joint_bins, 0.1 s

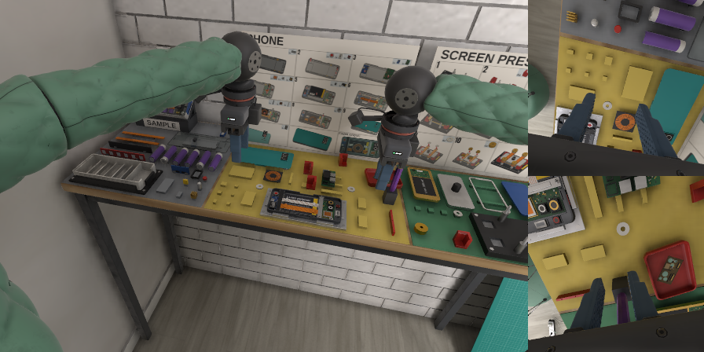R joints 102 5 -92 79 102 -91 -18, 783 227 61, 0 0 -100, 100 2 0, 30. L joints -45 117 49 95 108 -89 -64, 757 549 97, 0 0 -100, 100 3 0, 51. Torso joints 443. Camera 190 362 488, 77 17 -62, 24 -97 3

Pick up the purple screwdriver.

129 131 126 131 129 130 128 55 128 128 128 128 128 128 128 119 128
